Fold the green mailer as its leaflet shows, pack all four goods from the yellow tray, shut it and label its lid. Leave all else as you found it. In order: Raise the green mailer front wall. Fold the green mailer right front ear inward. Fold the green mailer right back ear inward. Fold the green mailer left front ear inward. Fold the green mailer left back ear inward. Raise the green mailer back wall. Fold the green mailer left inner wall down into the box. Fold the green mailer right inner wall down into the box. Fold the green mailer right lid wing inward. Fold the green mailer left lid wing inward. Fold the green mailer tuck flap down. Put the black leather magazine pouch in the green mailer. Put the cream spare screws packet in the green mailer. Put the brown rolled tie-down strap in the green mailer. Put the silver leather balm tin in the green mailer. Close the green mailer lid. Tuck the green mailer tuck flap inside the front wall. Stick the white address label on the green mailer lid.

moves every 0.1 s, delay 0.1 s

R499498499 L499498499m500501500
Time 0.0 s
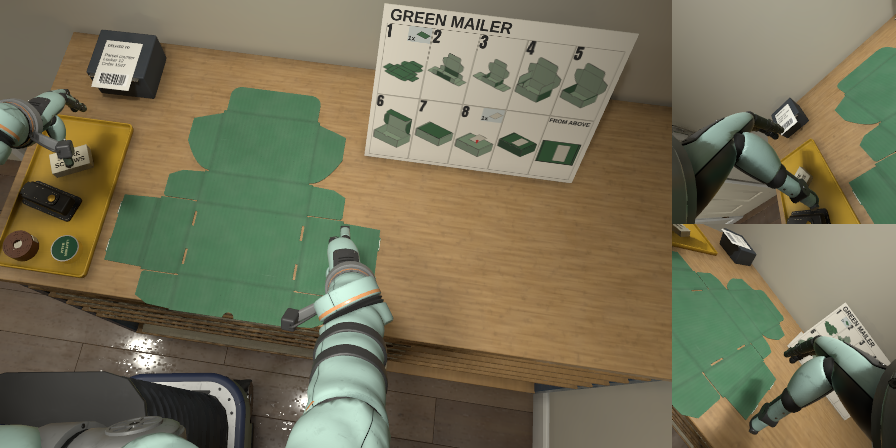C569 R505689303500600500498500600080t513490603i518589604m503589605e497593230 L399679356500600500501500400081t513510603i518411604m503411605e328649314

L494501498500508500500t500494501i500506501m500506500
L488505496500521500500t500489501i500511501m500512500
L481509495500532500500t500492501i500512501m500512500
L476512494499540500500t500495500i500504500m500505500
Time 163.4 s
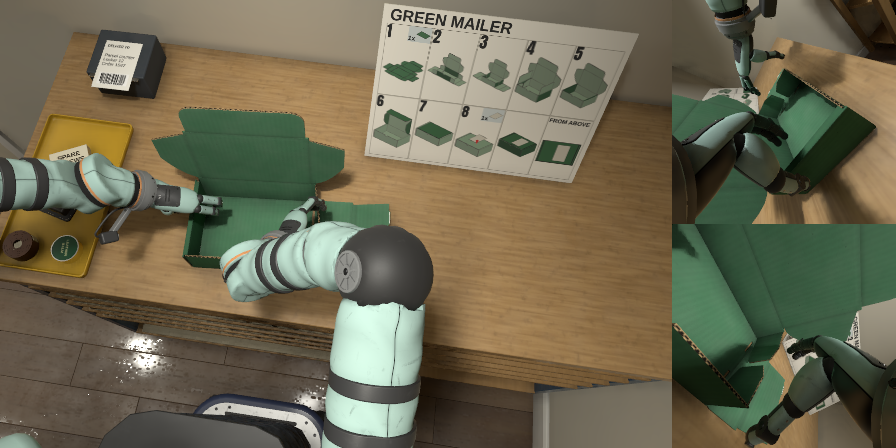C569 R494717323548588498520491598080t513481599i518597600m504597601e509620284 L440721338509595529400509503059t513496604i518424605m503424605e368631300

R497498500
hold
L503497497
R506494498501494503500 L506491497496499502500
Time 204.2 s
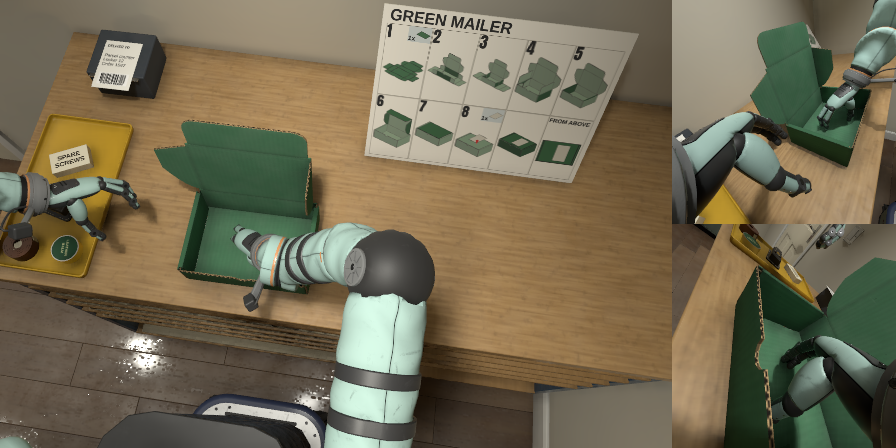C569 R466732322500600501432499573061t512502604i518576605m503576604e518628285 L412700328539586469437500423060t512497605i518424605m503424605e348613283

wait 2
Rt500502501
Rt500503501
Ri500499501m500500502 L502498501
hold
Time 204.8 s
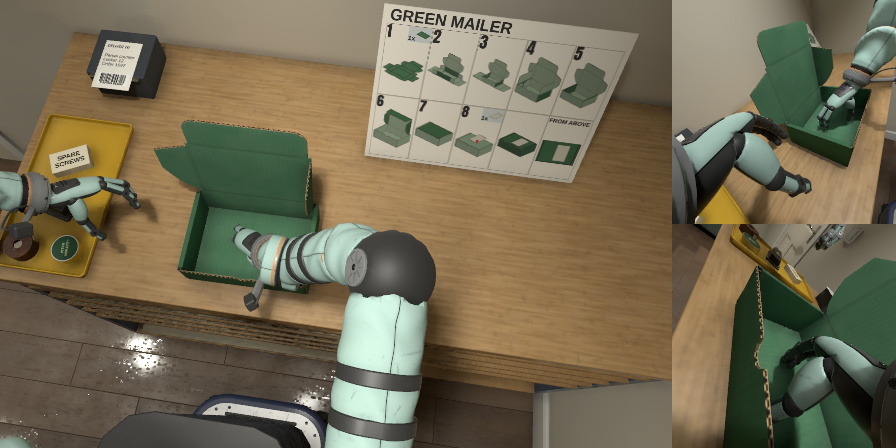C569 R466732322500600501432499573061t513502604i518576605m504576605e518628285 L412701328539587469437500423060t512497605i518424605m503424605e349613283

hold
Ri500502499
Rt500506500i500499499m500498500
Rt500511500i500495500m500496500 L501499501
Rt500515500i500492501m500495500 L500498512497495496500
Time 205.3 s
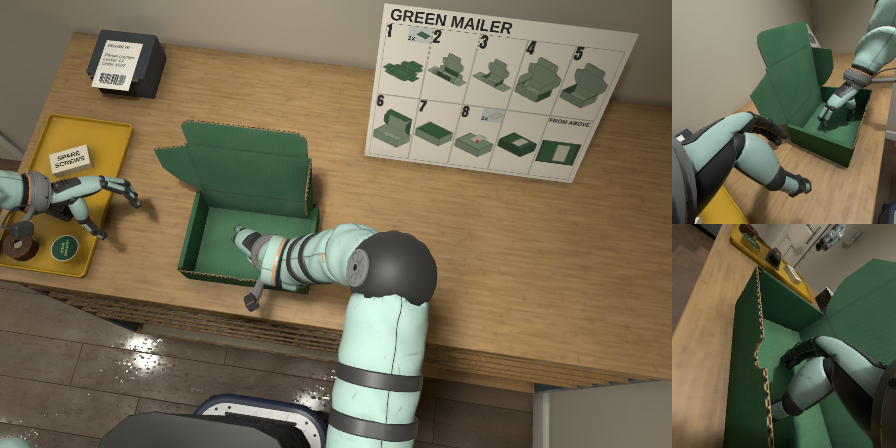C569 R466732322500600501432499573060t513502604i518574605m504576605e518628285 L412700329539587469437500423060t512497605i518424605m503424605e349613283

R502508498t500512500i500495500m500496500 L499496528494489489500e492522506
R502509499t500508500i500497500m500497500 L499495542492484485500e490533509
R502510499t500506500i500499500m500499500 L498496551490481483500e496536513
Rt500505500 L507498554492485487500e512530520
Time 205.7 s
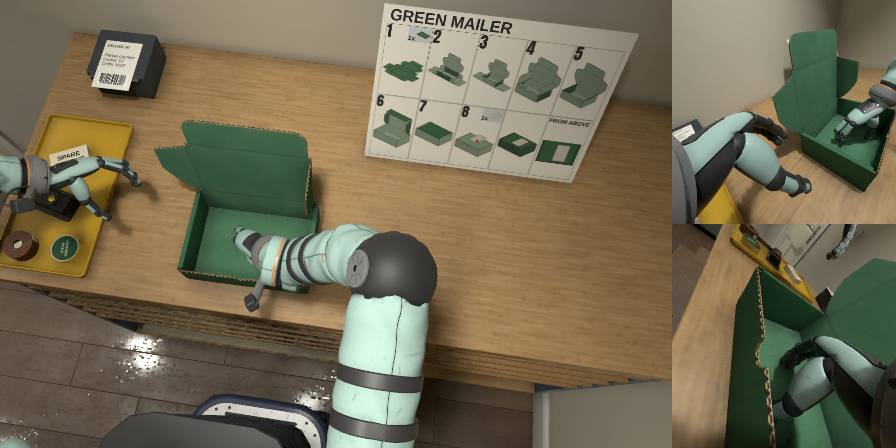C569 R466732322500600501432499573058t512503604i518573605m504574605e518628285 L413698346562572469455501411060t512497605i518424605m503424605e347625288

Rt500504500m500500501 L519501552496492493500
Rt501503501i500501500m500501501 L529503548499496497500
L534504543
L537505525
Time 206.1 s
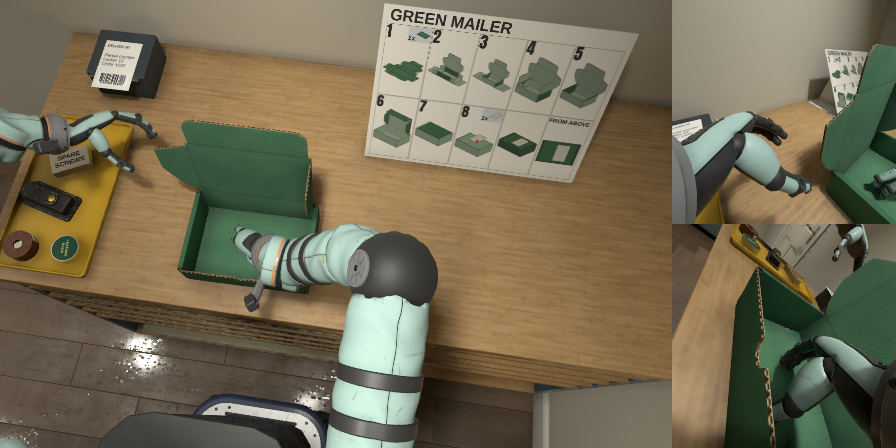C569 R466732322499600501432499573058t512502604i518573605m504574605e518628285 L422699365568567470461499408060t512497605i518424605m503424605e364635300

Rt500502500i500502500 L538505503
L526503494
L511500497
hold
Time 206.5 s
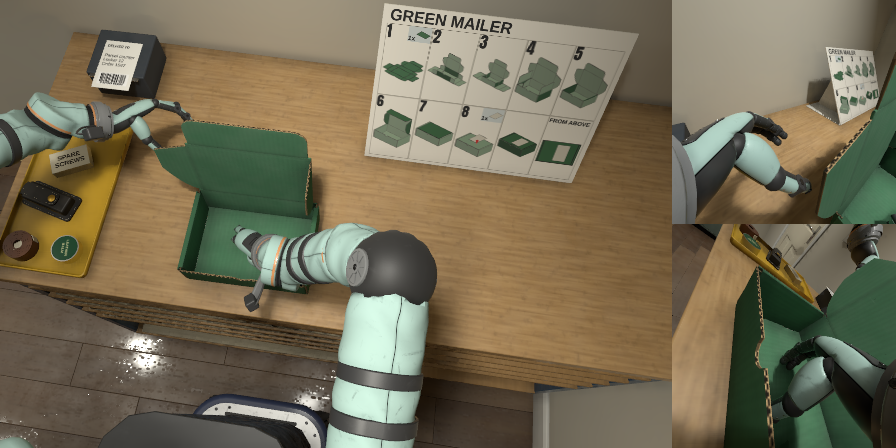C569 R466732322499600501432499573058t512503604i518573605m503574605e518628285 L435701367569567471462500408060t512497605i518424605m503424605e369637302

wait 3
L501500500
L500500500
hold
hold
L499499491
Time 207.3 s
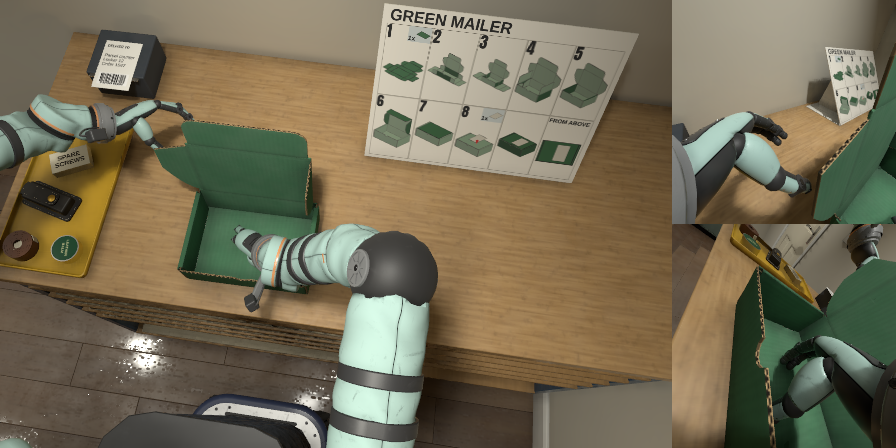C569 R466732322499600501432499573058t512503604i518573605m503574605e518628285 L434702367569567472462500408060t512497605i518424605m503424605e369637302

L498498481
L498497479
L499498481
L501500482
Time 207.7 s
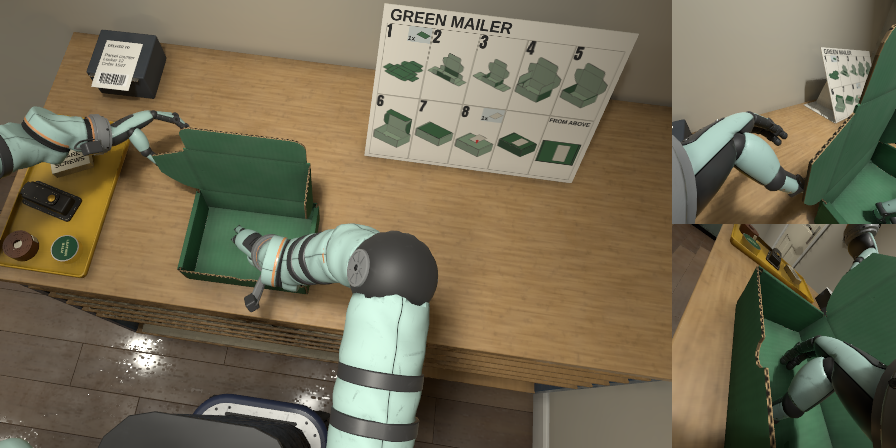C569 R466732322499600501432499573058t512502604i518573605m503574605e518628285 L433701360569567472462500407058t512495605i518424605m503424605e361633298

L503501483t501503499
L505501484
L508501485t503505499
L511500487
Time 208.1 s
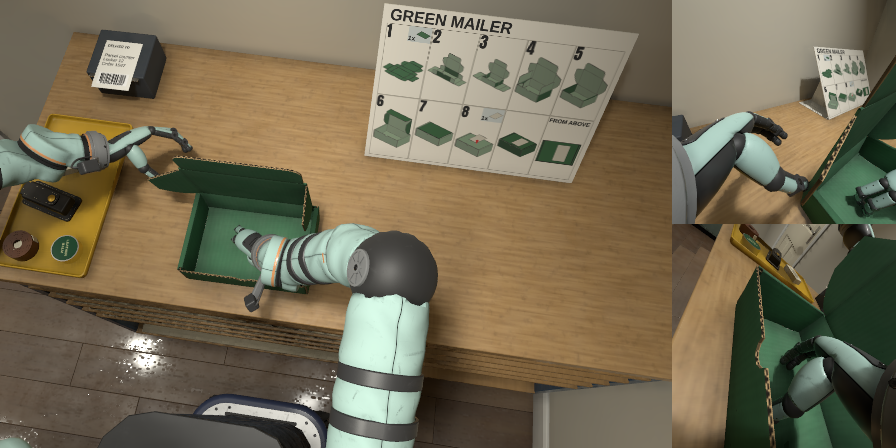C569 R466732322499600501432499573058t512502604i518573605m503574605e519628285 L434702352569567472462500407058t510494604i518424605m503424605e357633296

L513498490t504505500
L515496493t505505500
L518495495
L520496498t506503500
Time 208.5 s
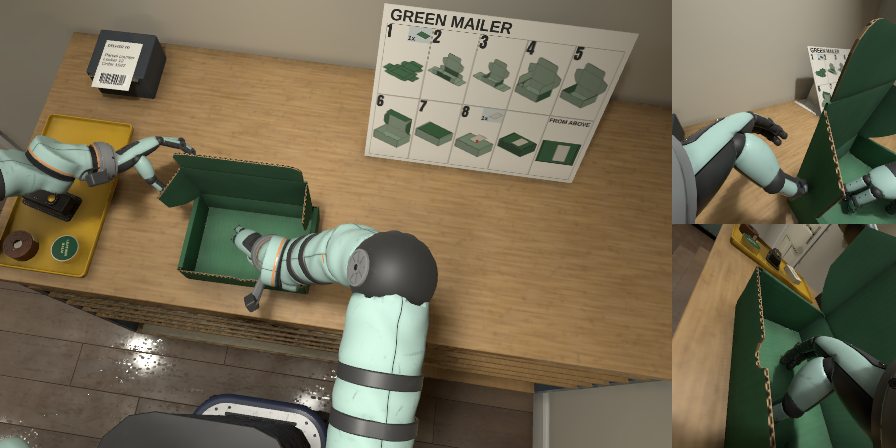C569 R466732322499600501432499573058t512502604i518573605m503574605e519628285 L440701348568567472462500408062t510499604i518424605m503424605e358632297

L520496500
L520497502t506500501
L520498503
L514499503t506498501
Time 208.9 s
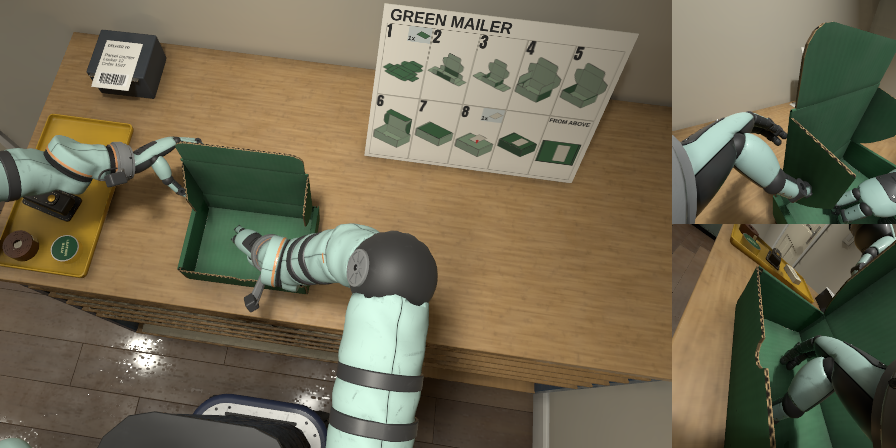C569 R466732322499600501432499573058t512502604i518573605m503574605e518628285 L447700349568567471461500408064t512501604i518424605m503424605e364632299

Lt505496501
hold
Lt503495500
Lt502495500
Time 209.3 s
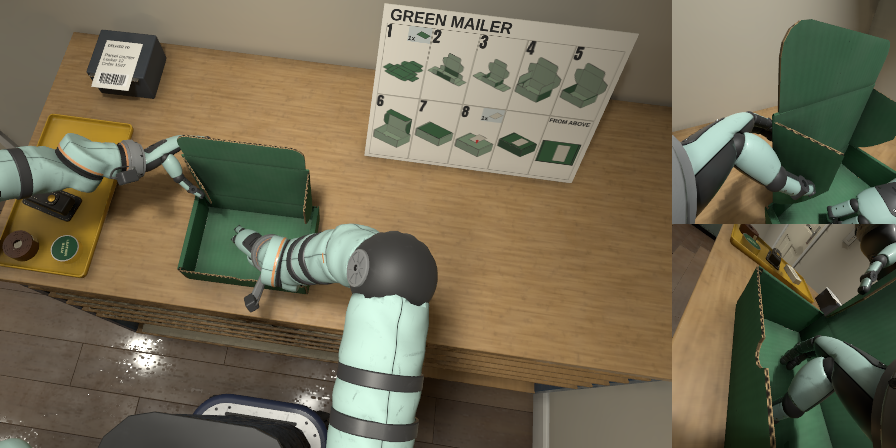C569 R466732322499600501432499573058t512502604i518573605m503574605e518628285 L449700349569567471462500408063t515500605i518424605m503424605e364632299

Lt501495500
hold
Lt500497500
L502500500500499500500t499499500i500504500m500504500
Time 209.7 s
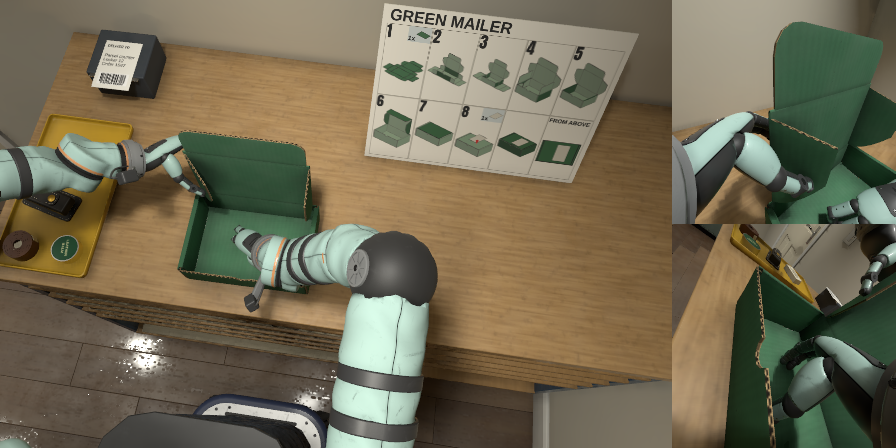C569 R466732322499600501432499573058t512502604i518573605m503574605e518628285 L449700349569567472462500408060t515497604i518424605m503424605e365632299

L503500499500496500500t498500500i500506500m500505500
L504501499500493500500m500505500
L504501499500492500500i500505500m500505500
L504500499500493500500i500505500m500505500
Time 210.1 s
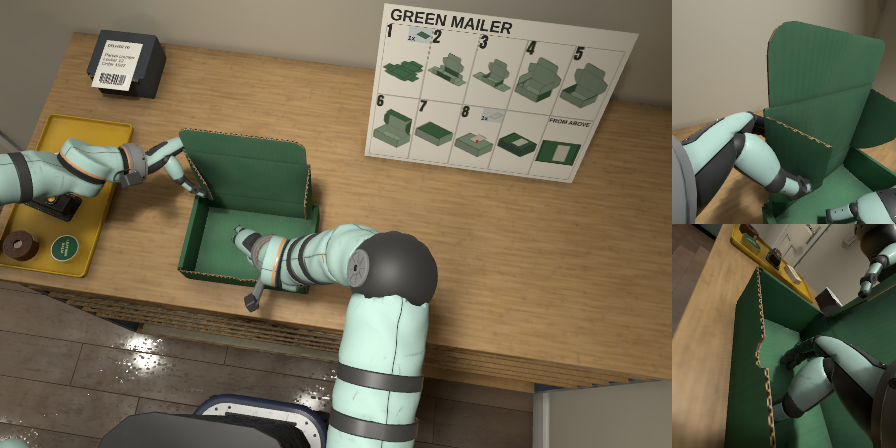C569 R466732322499600501432499573058t512502604i518573605m503574605e518628285 L450700349570567477468500405056t512498604i518430605m503429605e362635299

L505501498500493500500i500505500m500505500
L504501499500493500500i500505500m500505500
L502500500500496500500i500505500m500505500
Li500505500m500506500
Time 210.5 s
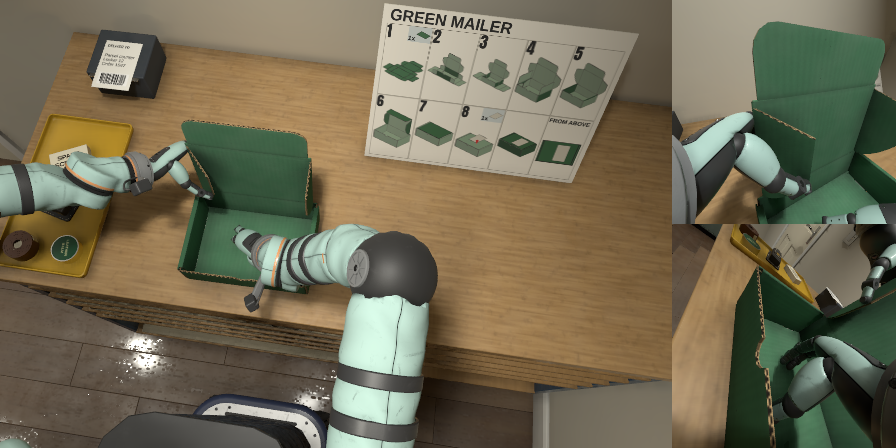C569 R466732322499600501432499573058t512502604i518573605m503574605e518628285 L451701348572567484478500402050t512498604i518436605m503435605e359639298

Li500505500m500506500
Li500505500m500506500
Li500505500m500506500
Li500505500m500506500
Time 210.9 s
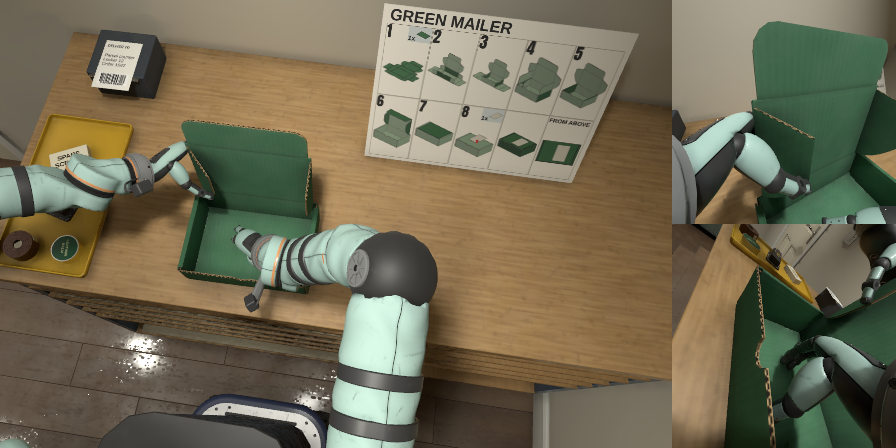C569 R466732322499600501432499573058t512502604i518573605m503574605e518628285 L451701348573567484478500402042t512498604i518443605m503444606e359639298

Li500505500m500506500
Li500505500m500506500
Li500501500m500506499
Lt501486500i500506498m500503498
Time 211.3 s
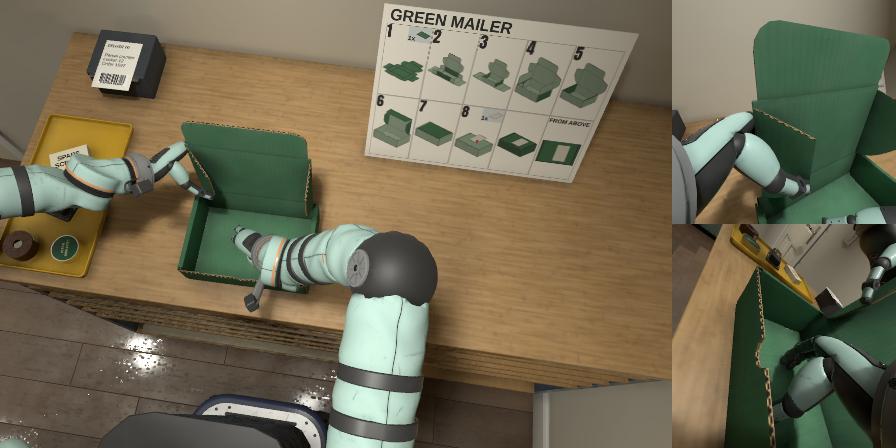C569 R466732322499600501432499573058t512502604i518573605m503574605e518628285 L451701349573567484478500402038t512499604i518447606m503449606e359639298

Lt502468496i499515494m501507496
Lt504455489i499524488m501512493
L501499500i499522488m501513493
Lt503474488i499523488m501517493
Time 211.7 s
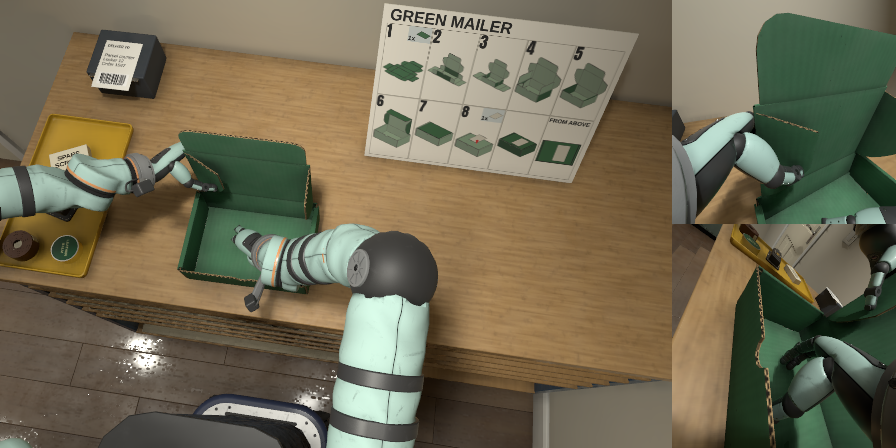C569 R466732322499600501432499573058t513502604i518573605m504574605e518628285 L452701348572567484478500402003t513472602i517457602m504456602e359639298

Lt502479491i499522490m500515496
Lt501484493i499519492m500512496
Lt502478490i499519490m501512494
Lt503472487i498520488m501512493
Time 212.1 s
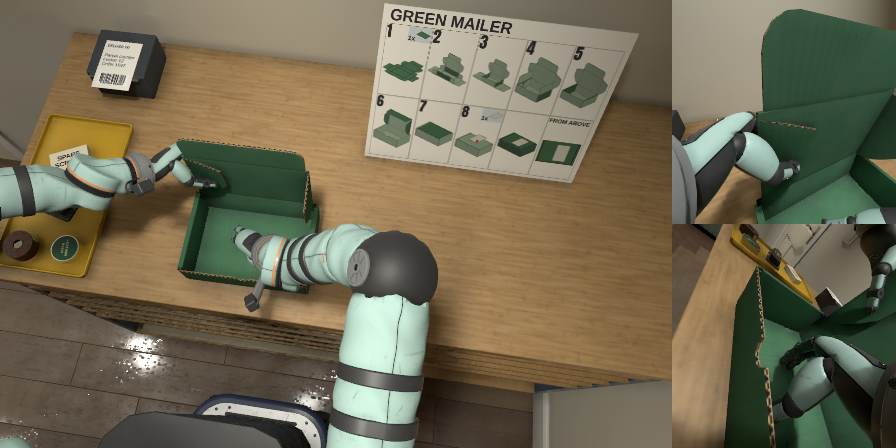C569 R466732322499600501432499573058t513502604i518573605m504574605e518628285 L452701349573567484478500402003t512476603i517461603m503461603e359639298

Lt504470486i498520487
Lt504465482i497524485m502515492
Lt503474490i498518491m501511495
Lt501492498i499505497m500503498
Lt500500499i500499499m500499499
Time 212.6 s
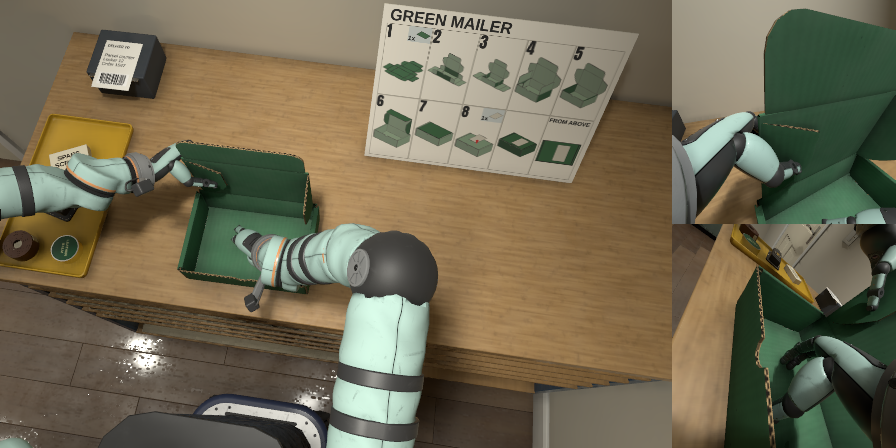C569 R466732322499600501432499573058t513502604i518573605m504574605e518628285 L452701349573567484478500402002t512477604i517462604m503462604e359639298

Lt500500499i500498499m500498499
Lt500501500i501498500m500497500
Lt500502500i500498500m500497500
Lt500505500i500491500m500491500
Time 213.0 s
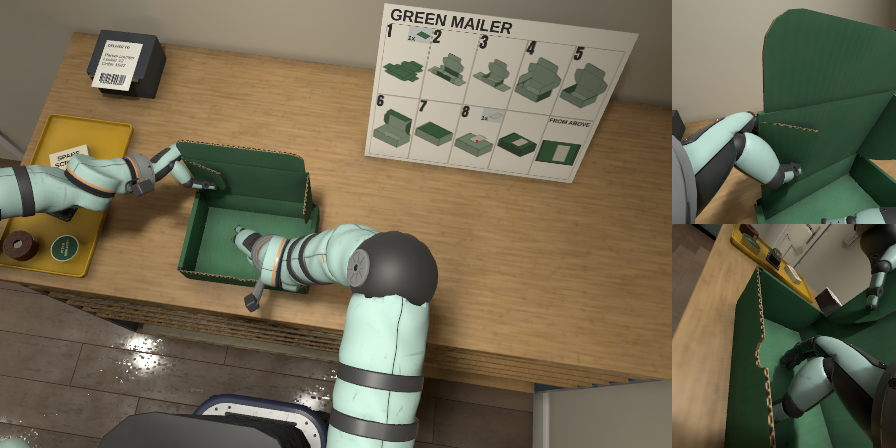C569 R466732322499600501432499573058t513502604i518573605m504574605e518628285 L452701348573567484478500402009t512480603i517458604m503459604e359639298

Lt500510501i500480501m500479501
Lt501516501i500473500m500475500
Lt501521499i500471499m500478500
Lt501521498i500483500m500484500
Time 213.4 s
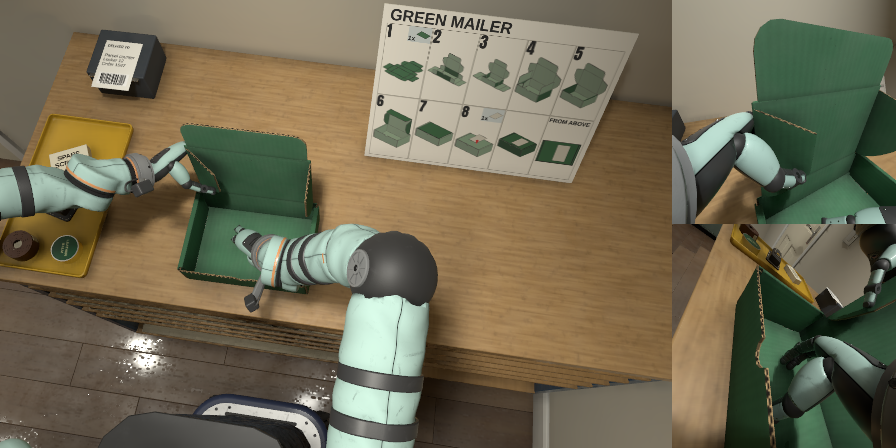C569 R466732322499600501432499573058t512502604i518573605m503574605e518628285 L452701348573567484478500402045t512493604i517436605m503437605e359639298

Lt501516498i500493501m500491501
Lt501510498
Lt502503499
Lt501498500
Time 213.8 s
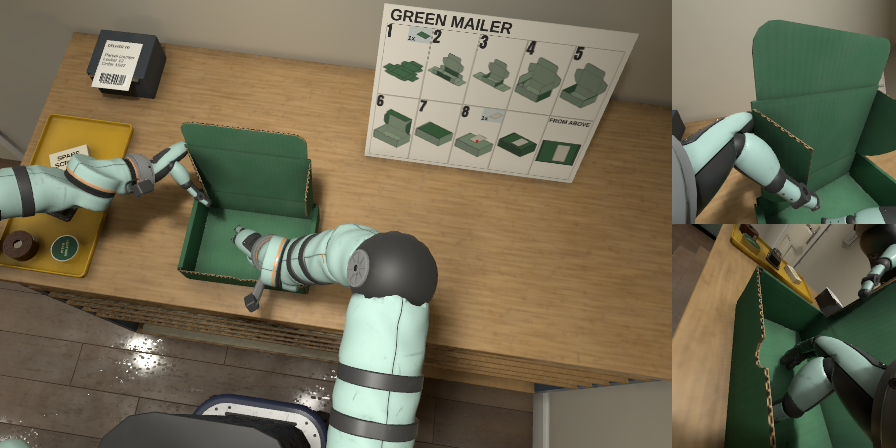C569 R466732322499600501432499573058t512502604i518573605m503574605e518628285 L452701348573567484478500402076t514513602i517424605m503425605e359639298

Lt500496501
Lt499494502
Lt499493502e498506500
Lt499492502e495511499
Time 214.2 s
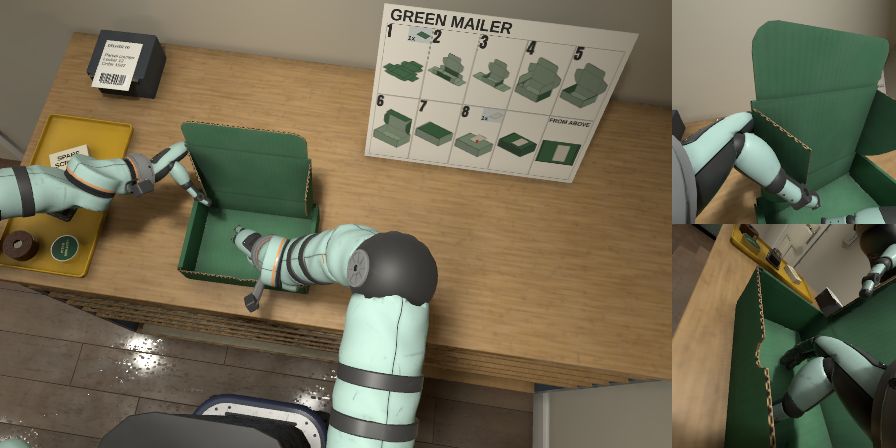C569 R466732322499600501432499573058t512502604i518573605m503574605e518628285 L452701348573567484478500402072t514509603i517424605m503425605e359640298

Lt499492502e493515498
Lt498492501e492517497
Lt498492501e493521497
Le492526496
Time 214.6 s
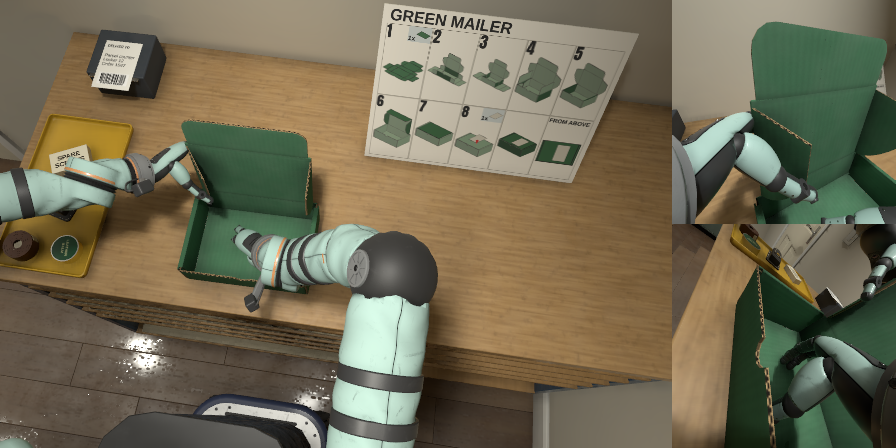C569 R466732322499600501432499573058t512503604i518573605m503574605e518628285 L452701348572567484478500402068t514505604i517424605m503425605e356648297

Lt497493501e493531495
Lt497493501e494536493
Lt496493501e496539492
L501500501t496493501e500541491
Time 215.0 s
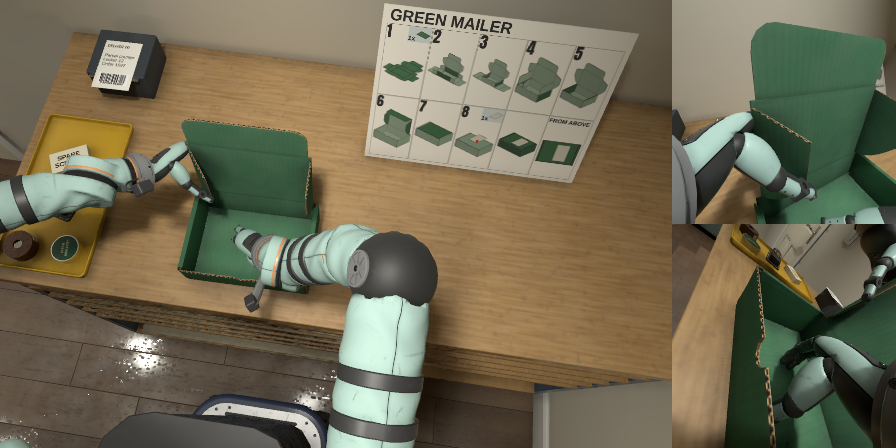C569 R466732322499600501432499573058t512503604i518573605m503574605e518628285 L452701348572567484478500402065t513502605i517424605m503425605e353663294

L500500501500501500500e502539491
L490499502500508500500e498519493
L477497503500516500500t500499500e492501495
L464493499501513501500t501500500e481493490
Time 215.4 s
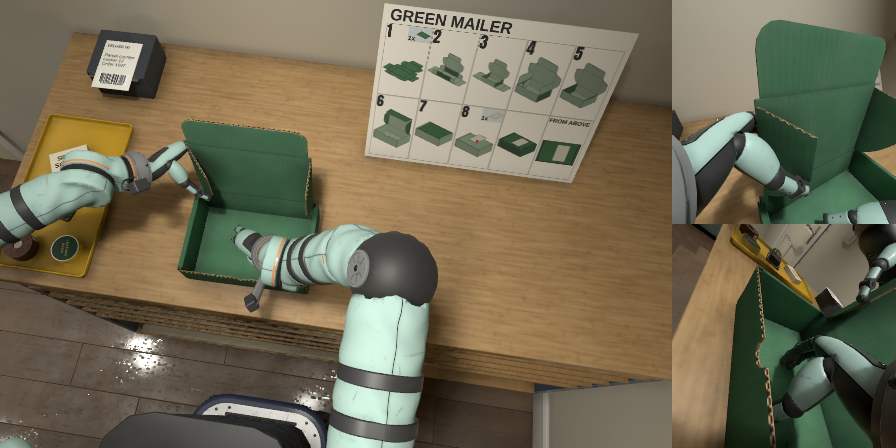C569 R466732322499600501432499573058t513503604i518573605m503574605e518628285 L446700349570567474466499406061t510497605i517424605m503425605e351671291

L455491493502505503500t502503500
L453487486503501506500t502502499
L457480482504500509500t501501499
L474466488508499513500t501498500
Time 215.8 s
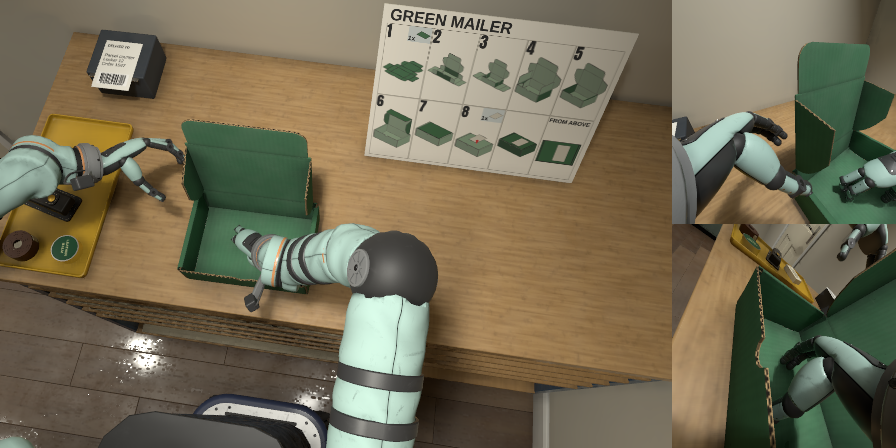C569 R466732322499600501432499573058t512502604i518573605m503574605e519628285 L428696344564573475462501407062t512499605i517424605m503425605e337663282

L491452497511497517500
L501445503512496519500t500498500
L504445504513496519500
L504452504511497516500
